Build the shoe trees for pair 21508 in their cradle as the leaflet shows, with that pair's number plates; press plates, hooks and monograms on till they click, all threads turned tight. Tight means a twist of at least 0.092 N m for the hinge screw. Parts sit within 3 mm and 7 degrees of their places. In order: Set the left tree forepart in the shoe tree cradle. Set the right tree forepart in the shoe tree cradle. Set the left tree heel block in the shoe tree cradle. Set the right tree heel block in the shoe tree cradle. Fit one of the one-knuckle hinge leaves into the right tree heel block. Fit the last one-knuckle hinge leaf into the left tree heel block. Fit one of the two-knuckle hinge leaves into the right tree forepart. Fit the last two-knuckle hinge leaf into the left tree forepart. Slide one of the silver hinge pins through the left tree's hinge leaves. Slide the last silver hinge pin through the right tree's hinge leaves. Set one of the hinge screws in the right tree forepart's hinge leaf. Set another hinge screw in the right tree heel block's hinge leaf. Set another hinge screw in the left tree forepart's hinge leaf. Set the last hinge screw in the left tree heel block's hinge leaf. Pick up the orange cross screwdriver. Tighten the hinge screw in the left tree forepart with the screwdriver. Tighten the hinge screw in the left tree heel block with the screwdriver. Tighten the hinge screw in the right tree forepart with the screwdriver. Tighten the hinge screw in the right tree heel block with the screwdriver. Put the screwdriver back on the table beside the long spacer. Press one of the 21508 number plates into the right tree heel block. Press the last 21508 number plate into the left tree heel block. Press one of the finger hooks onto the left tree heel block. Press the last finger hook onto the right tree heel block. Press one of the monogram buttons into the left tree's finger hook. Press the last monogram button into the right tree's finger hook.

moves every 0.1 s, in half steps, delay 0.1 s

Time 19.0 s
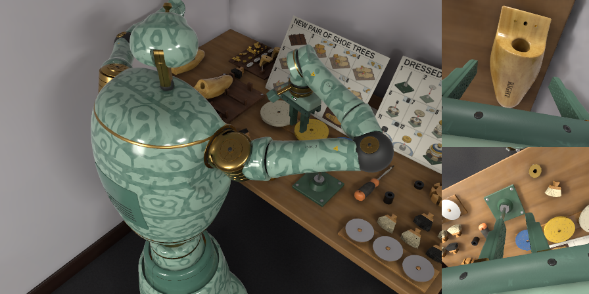C545 R542719485501600500441500581030e573681422 L441770660503600504431500572105e401715597

L501558501
L501550501
L500530500
L500510500
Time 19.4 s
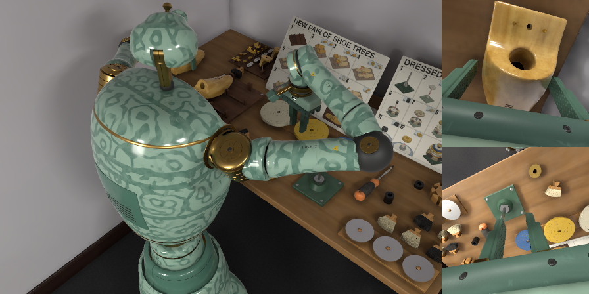C545 R542719485501600500441500581030e573681422 L441782661503600504431499572105e404720596

hold
hold
L499498499500500500474
hold
hold
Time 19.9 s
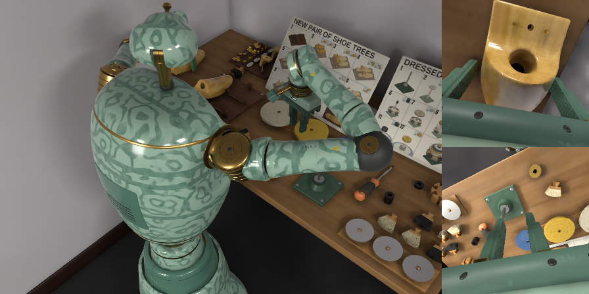C545 R542719485501600500441500581030e573681422 L441782661504600504431499572094e404720596

hold
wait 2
L503478497
L508458490
L518448473
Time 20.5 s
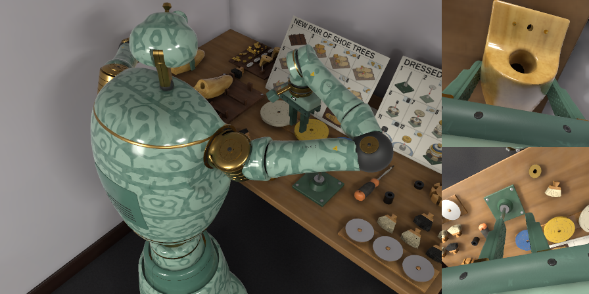C545 R542719485501600500441501581030e573681422 L441781661503600504431499572090e404720596

L532450452
L544446436497498500500
L550442424496498501500
L555440420
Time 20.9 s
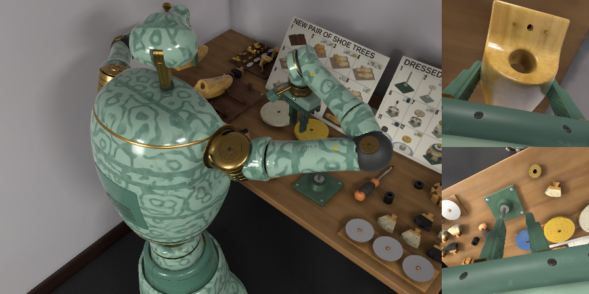C545 R542719485501600500441501581030e573681422 L447771652503600505430499572090e397717596

L555442418
L556446416497500500500
L558454415496498501500
L562466411
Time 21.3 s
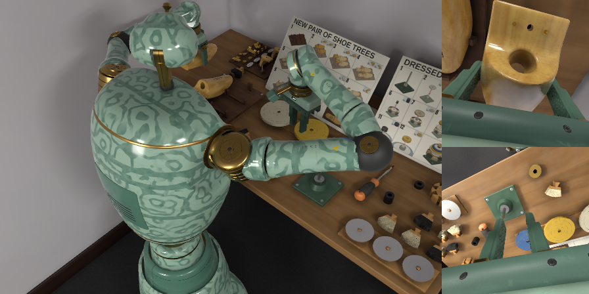C545 R542719485501600500441501581030e573681422 L459759635503600504430499571090e396713596

L562478408497500503500
L565488405497500503500
L565494405
L565496405497498500500
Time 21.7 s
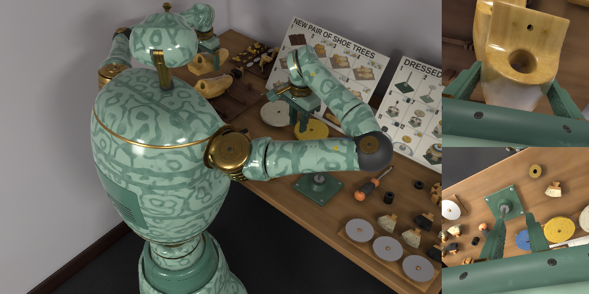C545 R542719485501600500441501581030e573681422 L471755616501600502429499570090e402710597

L563496405497498500500
L561498409
L555504418499500501500
L541514438
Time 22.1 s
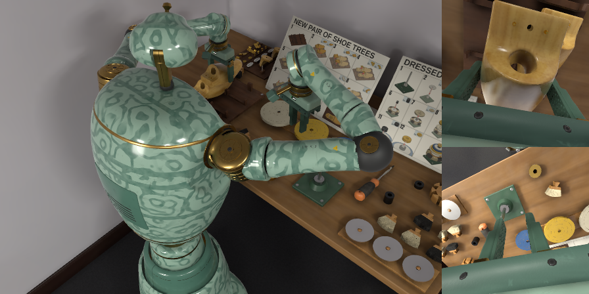C545 R542719485501600500441501581030e573680422 L485755597500600501428499570090e413709598

L526524460497500500500
L512538481
L503550492
L499554499e496542493
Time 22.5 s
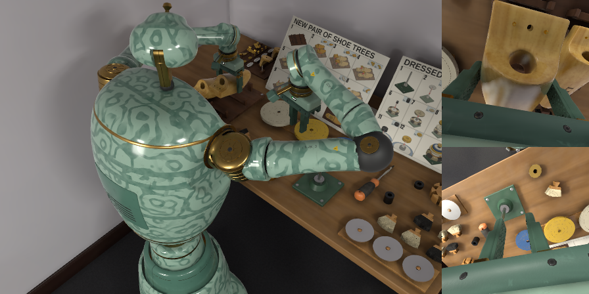C545 R542719485501600500441501581030e573681422 L491761588499600500428500569090e420711597

L500548500
L499530501
hold
hold
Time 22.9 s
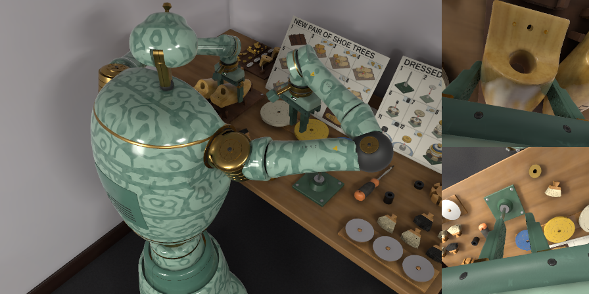C545 R542719485501600500441500581030e573681422 L491771588500600500428500570090e420719595

hold
L499498499
L499504499
L497508497
